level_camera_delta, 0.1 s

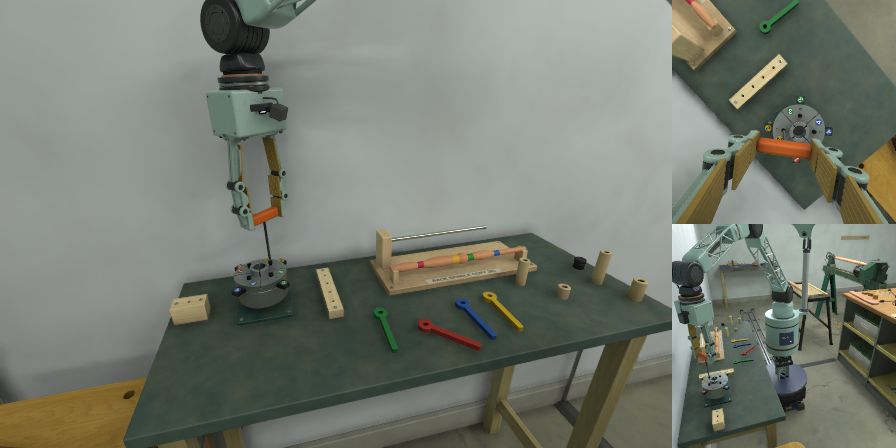R -166 245 640, 0 100 0, -61 0 -79, 73. Base. Camera 1325, -2 40 92, 100 4 0

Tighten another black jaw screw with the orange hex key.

R500499501500500500491 B500500500
